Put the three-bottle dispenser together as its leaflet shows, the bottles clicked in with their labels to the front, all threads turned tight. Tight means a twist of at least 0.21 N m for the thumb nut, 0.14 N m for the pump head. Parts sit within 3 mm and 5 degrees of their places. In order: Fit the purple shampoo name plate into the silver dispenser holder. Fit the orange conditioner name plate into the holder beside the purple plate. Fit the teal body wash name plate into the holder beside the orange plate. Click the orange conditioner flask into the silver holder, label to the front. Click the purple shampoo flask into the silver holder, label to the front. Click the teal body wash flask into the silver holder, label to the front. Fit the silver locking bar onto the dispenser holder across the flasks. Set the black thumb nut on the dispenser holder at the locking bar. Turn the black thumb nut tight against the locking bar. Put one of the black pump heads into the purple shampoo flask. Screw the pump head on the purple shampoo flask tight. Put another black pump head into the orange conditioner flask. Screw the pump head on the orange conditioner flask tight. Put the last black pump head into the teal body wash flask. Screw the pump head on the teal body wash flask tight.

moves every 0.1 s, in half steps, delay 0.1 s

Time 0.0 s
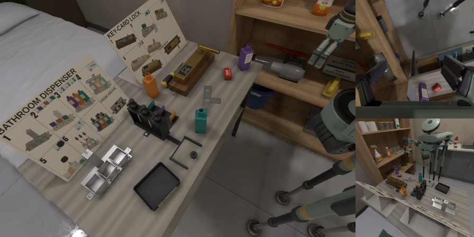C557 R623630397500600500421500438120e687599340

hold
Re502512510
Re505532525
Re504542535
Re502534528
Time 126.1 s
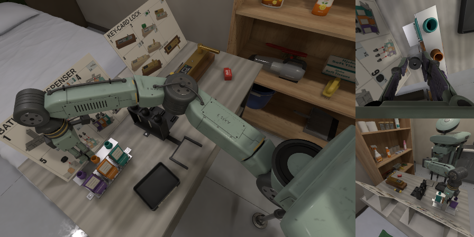C557 R405646317500600500568500427034e490606340

R498500499500384500500
R500500500500384500500e497506500
R502500501500388500500
R500500500500388500500e500504500
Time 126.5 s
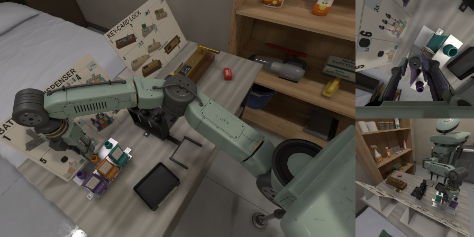C557 R405645317500600500600500506034e489607340

R500500500500386500500
R500500500500396500486
R500500500500436500500
hold
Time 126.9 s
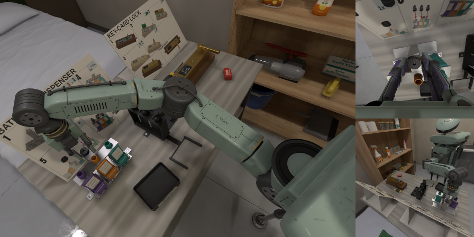C557 R405645317500600500563500578034e489609340

hold
hold
hold
R502500501500500500494
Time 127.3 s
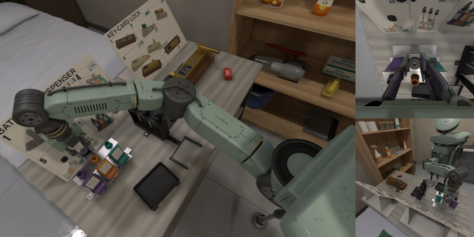C557 R405646317500600500555500584026e489610340

hold
R502500501500508500500e504490501
R502500501500546500500
R502500501500588500500
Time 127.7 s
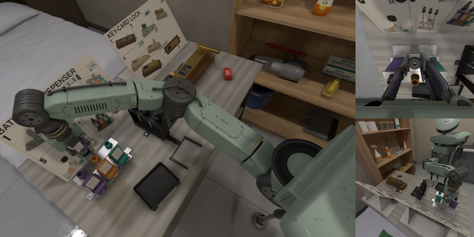C557 R405646317500600500556500583026e489609340

R502500501500608500500e500494500
R500500500500612500500
R500500500500614500500e503492500
R500500500500612500500
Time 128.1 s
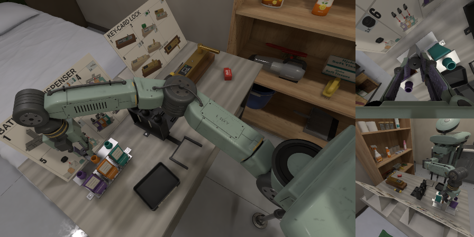C557 R405646317500600500597500523025e489608340

R500500500500612500500e503490500
R499500502500610500500
R499500502500612500500
R499500502500612500500e500490497
